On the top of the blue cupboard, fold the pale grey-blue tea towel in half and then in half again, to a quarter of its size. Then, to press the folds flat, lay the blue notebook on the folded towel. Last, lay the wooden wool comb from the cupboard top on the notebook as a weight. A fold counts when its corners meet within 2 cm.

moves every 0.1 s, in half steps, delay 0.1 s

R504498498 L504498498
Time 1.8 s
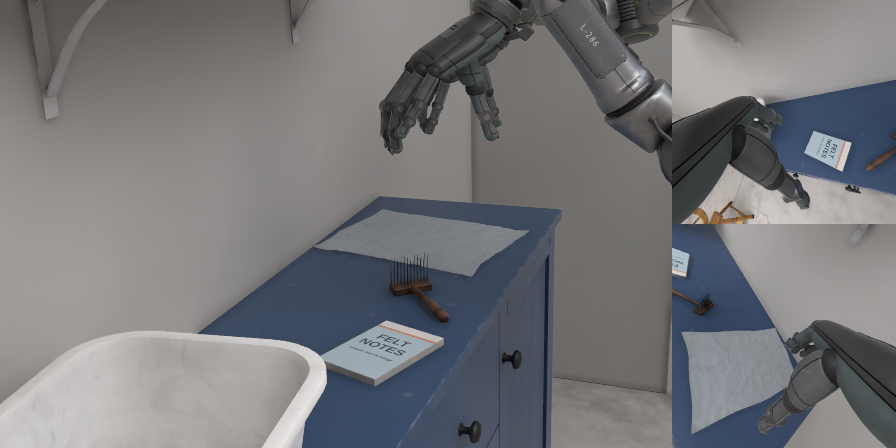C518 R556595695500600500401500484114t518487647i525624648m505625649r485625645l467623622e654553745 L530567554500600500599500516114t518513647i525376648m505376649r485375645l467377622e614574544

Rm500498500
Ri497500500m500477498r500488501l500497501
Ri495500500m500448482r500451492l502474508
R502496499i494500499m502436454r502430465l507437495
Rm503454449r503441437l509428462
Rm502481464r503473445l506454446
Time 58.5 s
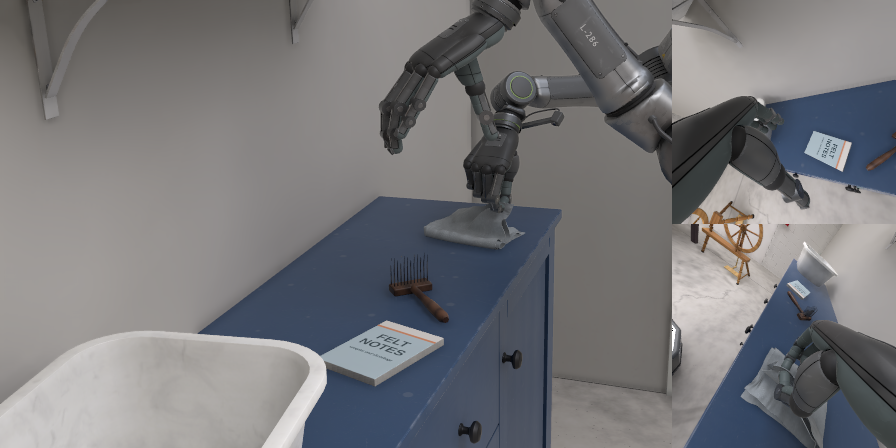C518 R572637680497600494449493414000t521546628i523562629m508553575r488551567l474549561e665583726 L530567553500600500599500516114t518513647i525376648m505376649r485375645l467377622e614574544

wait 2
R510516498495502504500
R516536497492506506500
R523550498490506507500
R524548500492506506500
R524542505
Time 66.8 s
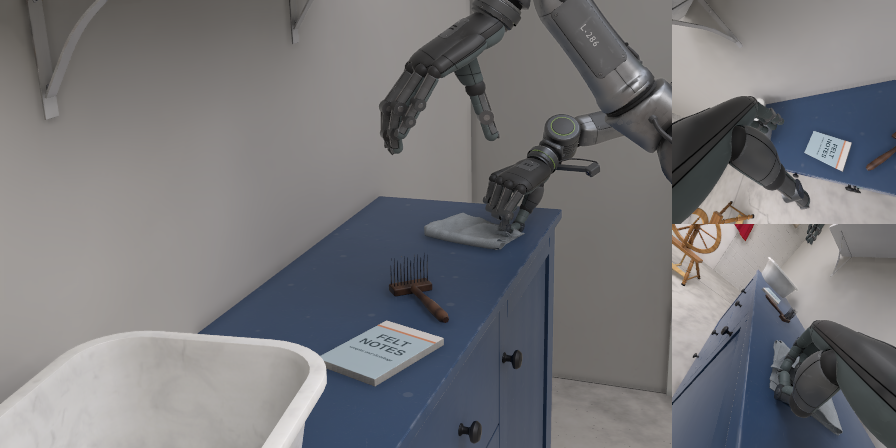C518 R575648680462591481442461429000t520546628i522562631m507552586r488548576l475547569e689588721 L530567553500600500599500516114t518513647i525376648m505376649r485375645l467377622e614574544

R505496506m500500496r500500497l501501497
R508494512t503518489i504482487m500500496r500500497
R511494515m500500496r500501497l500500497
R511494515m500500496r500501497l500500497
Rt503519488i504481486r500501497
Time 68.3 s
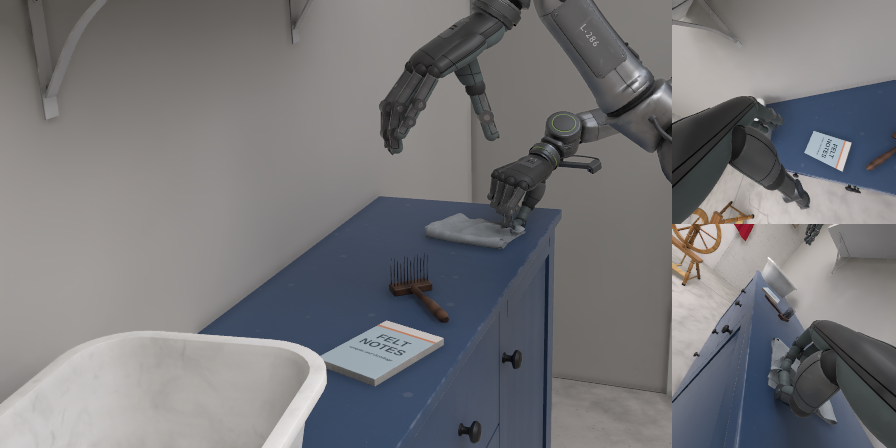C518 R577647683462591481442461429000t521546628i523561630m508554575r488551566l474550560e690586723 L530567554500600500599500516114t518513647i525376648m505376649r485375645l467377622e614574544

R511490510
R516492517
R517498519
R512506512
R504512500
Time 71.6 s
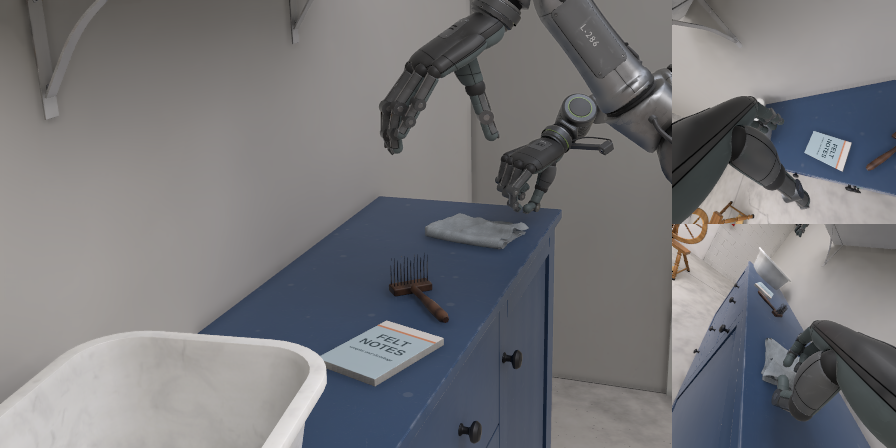C518 R584642687467593487429466438006t521539628i521574630m508552588r488548579l475546571e698579728 L530567554500600500599500516114t518513647i525376648m505376649r485375645l467377622e614574544

R501534482501522493500
R493530484500512496500
R486520484501506497500
R486508489
hold
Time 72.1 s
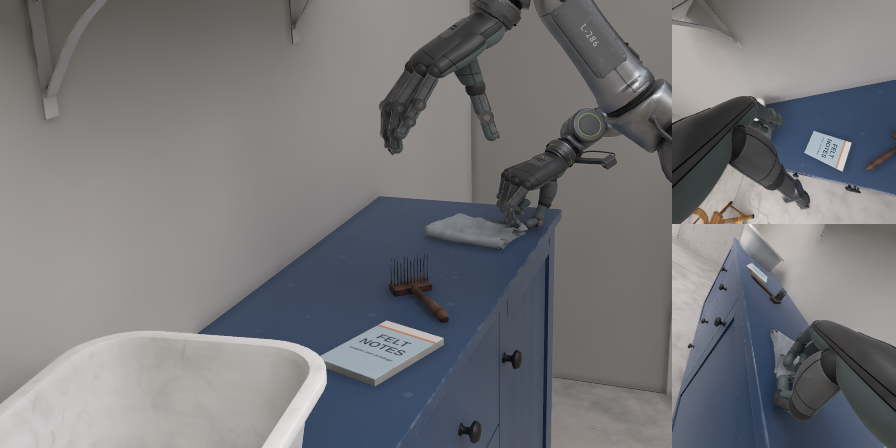C518 R582648684469595491422469446006t521539628i521574630m508552588r488548579l475546571e698586721 L530567554500600500599500516114t518513647i525376648m505376649r485375645l467377622e614574544

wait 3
Rt500499500
Rt500503500i501496500
R504500498t500504500i501495500
hold
R504500500t500503500i500495500
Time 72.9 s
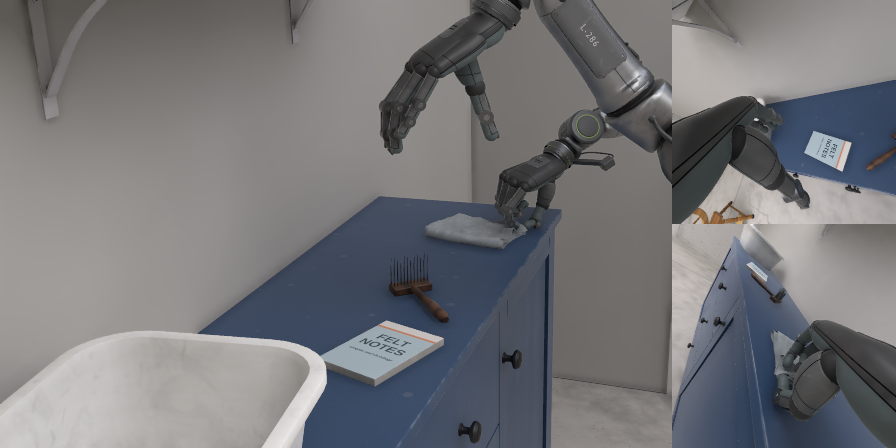C518 R582648684469595491422469446001t521541628i522570630m508552588r488548579l475546571e698587721 L530567554500600500599500516114t518513647i525376648m505376649r485375645l467377622e614574544

R504500500t500503500i500495500
Ri500495500
Rt500504500i501495500
Rt500504500i501495500
Rt500504500i501495499
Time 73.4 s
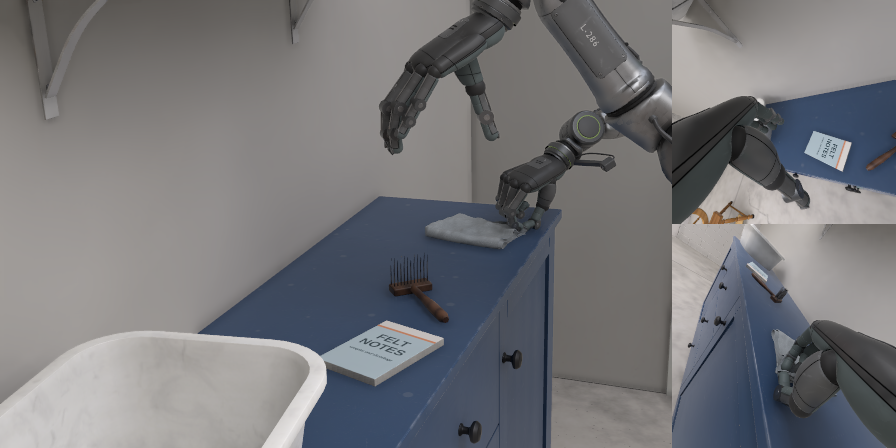C518 R582649684469595491422469446000t521545628i522564630m508552588r488548579l475546571e698587721 L530567554500600500599500516114t518513647i525376648m505376649r485375645l467377622e614574544

Rt500505499i501495498
Rt500501499i500498499
Rt501509495i502490494m500500499r500500498l500501499
Rt502517489i503483488m500500496r500500496l501500497
Rt503523485i504478483
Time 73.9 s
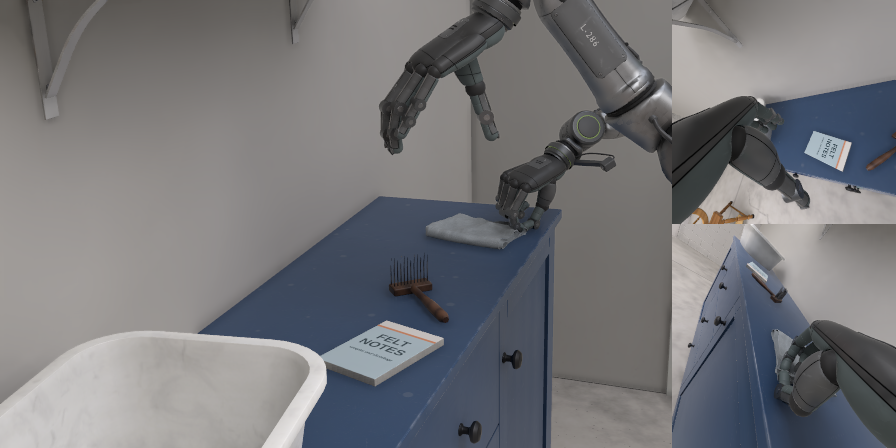C518 R582649684469595491422469446000t521547628i525562630m508552587r488548578l475547570e698587721 L530567554500600500599500516114t518513647i525376648m505376649r485375645l467377622e614574544

Rm500500496r500500496l501501497
Ri504479484m500500496r500500497l501501497
R502498499m500500496r500500497
Rm500500496r500500497l500500497
Rm500500496r500501497l500500497
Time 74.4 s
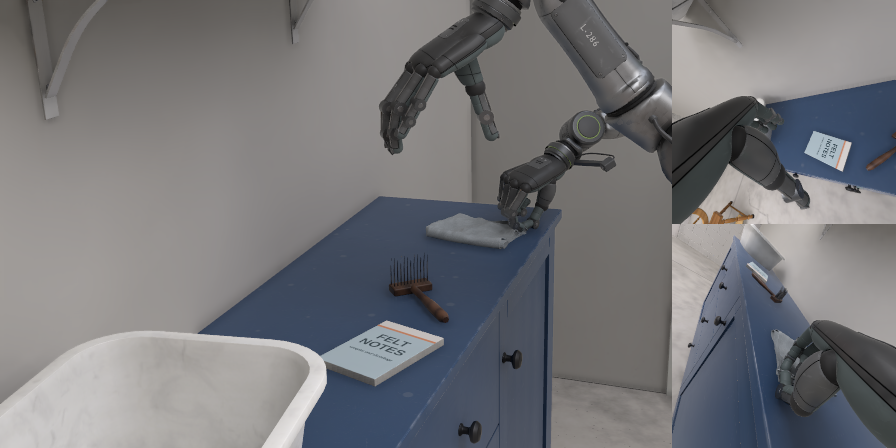C518 R582649684469595491422469446000t520547628i523562630m508552580r489548572l475547565e698587721 L530567554500600500599500516114t518513647i525376648m505376649r485375645l467377622e614574544

R504498498r500501497
R506496495m500501497r499501497l500501498
R509496491l500501498
R510494489m500501498r499501498
R511496491m500501499r500502498l500501499
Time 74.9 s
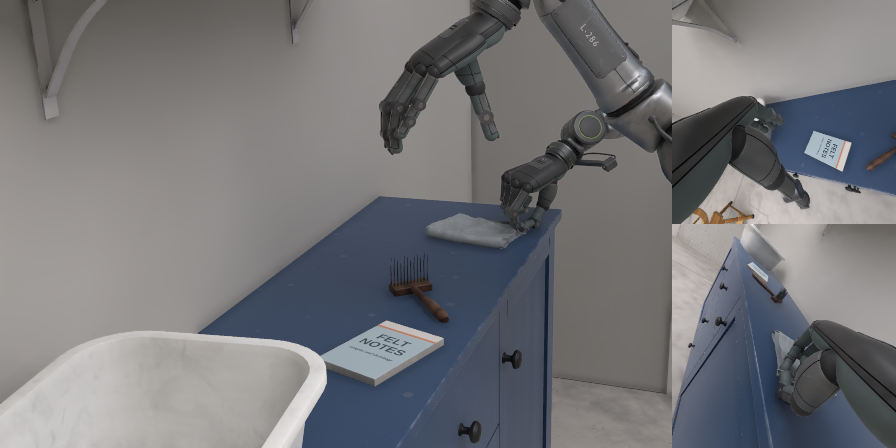C518 R583649683469595491422469446000t519547628i523562630m508553575r488549568l474548561e699587720 L530567554500600500599500516114t518513647i525376648m505376649r485375645l467377622e614574544

R508496494
Rr500502499
hold
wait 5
R501490497
R499482498
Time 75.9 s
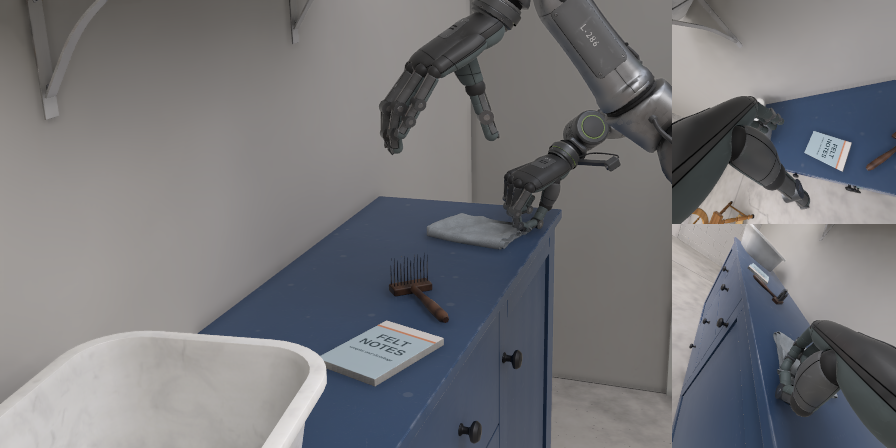C518 R584648683469595491422469446000t519547628i523562630m508554575r488551567l474549561e700587720 L530567554500600500599500516114t518513647i525376648m505376649r485375645l467377622e614574544

R495478502
R492480506
R486488508
R485494507
R489496505
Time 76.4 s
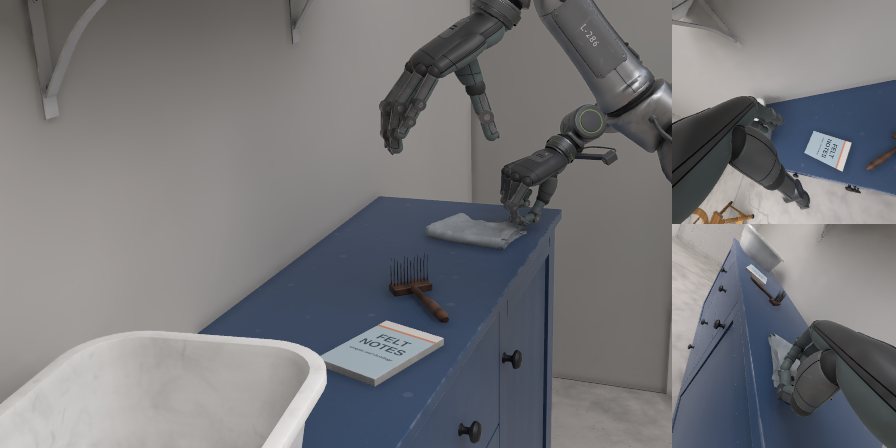C518 R582645684469595491422469445000t519547628i523562630m508554575r488551567l474549561e698585722 L530567554500600500599500516114t518513647i525376648m505376649r485375645l467377622e614574544

hold
hold
hold
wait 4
R499504503
R494510507
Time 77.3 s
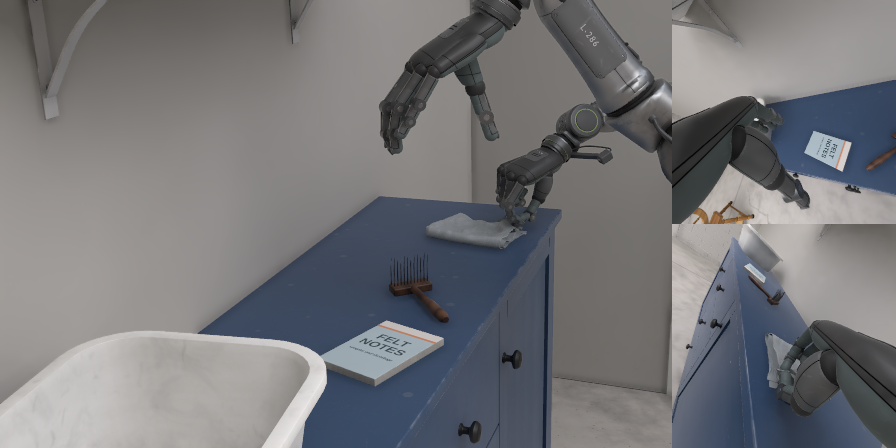C518 R581645685469595491422469446000t519547628i523562630m508554575r488551567l474549561e697585723 L530567554500600500599500516114t518513647i525376648m505376649r485375645l467377622e614574544

R494516507
R496518502
R502512495
R506504489
R507494490
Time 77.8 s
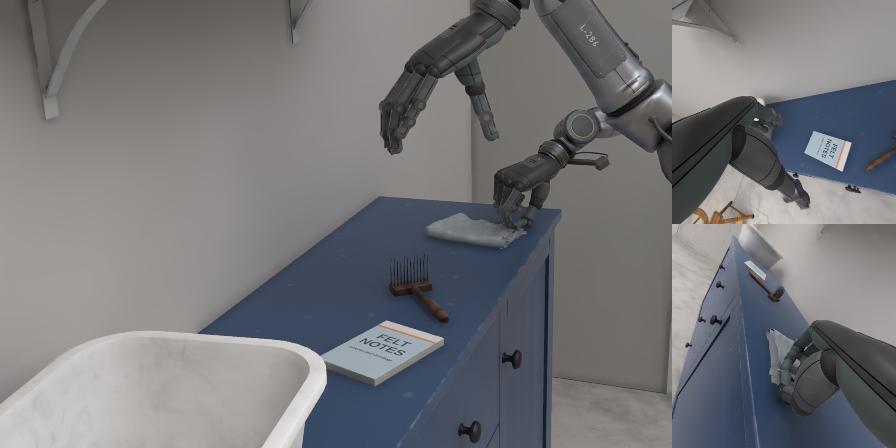C518 R579649685469595491422469446000t519547628i523562630m508554575r488551567l474549561e696587721 L530567554500600500599500516114t518513647i525376648m505376649r485375645l467377622e614574544

R504488494
hold
hold
R501496497
hold
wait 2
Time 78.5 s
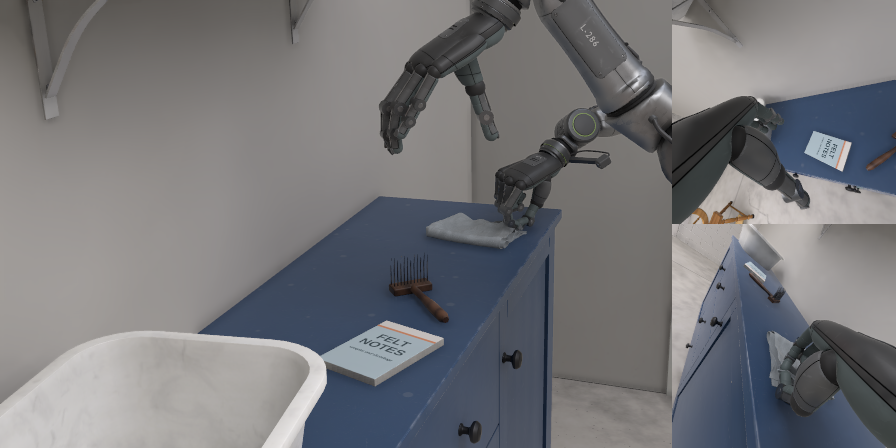C518 R580647684469595491422469446000t519547628i523562630m508554575r488551567l474549561e696587721 L530567554500600500599500516114t518513647i525376648m505376649r485375645l467377622e614574544

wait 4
Ri505479485 L506502480
Rt504516490i503486490m500500502r500499502l501499502 L509510457
R504496500t502503496i500499496m500497505r500499505l501499504 L514518424
R506496499t502494500i499509500m499498510r500497509l500499506 L518526398
R510490502t502492500i499511500m499499507r500498506l500499505 L521528381
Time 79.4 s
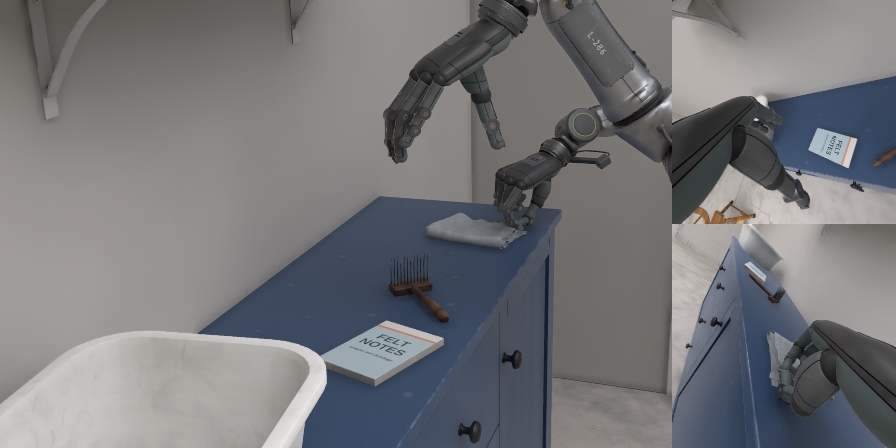C518 R580647685469595491422469446000t520546626i522564628m508551580r488550572l474548565e696586722 L531570543500600500599500515114t518513647i525376648m505376649r485375645l467377622e614577535

R511480504t501491502i498511502r500499503l500499502 L523532371
R506466504t500496501i499504501m500500503r500500502l500500502 L524532369
R497454503m500500503r500500502l500500502 L524534369
R488446499t500501500r500500502 L522534369
R482442495m500501502r500500502l501500502 L522532368
